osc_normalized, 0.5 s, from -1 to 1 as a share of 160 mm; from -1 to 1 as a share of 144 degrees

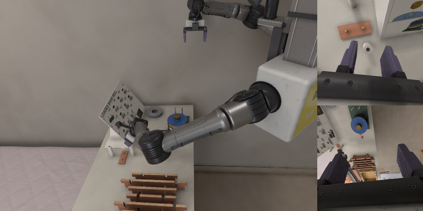R 546 29 574, 0 7 -100, -66 -75 -5, 94. L 557 531 125, 47 25 -85, 45 -89 0, 46. Base. Camera -307 816 987, 70 -41 -59, -57 -81 -12

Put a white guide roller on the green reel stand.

[0.000, 0.000, 0.000, 0.000, 0.000, 0.000, -1.00, 0.067, 0.043, -0.254, 0.000, 0.000, 0.000, 0.03, 0.000, 0.000, 0.000]
